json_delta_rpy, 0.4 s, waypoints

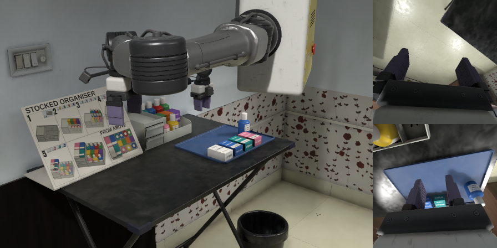R 375 -480 886, 0 -1 -100, -39 -92 1, 41. L 331 342 1109, 0 0 -100, 0 -100 0, 94. Base. Camera -176 1343 1467, 31 -89 -33, -95 -32 -1

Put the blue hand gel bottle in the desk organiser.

{"right": {"position": {"x": -155.2, "y": -57.4, "z": 7.6}, "rotation": {"roll": 0.1, "pitch": 0.2, "yaw": 0.0}}, "left": {"position": {"x": 0.0, "y": 0.1, "z": 0.0}}}
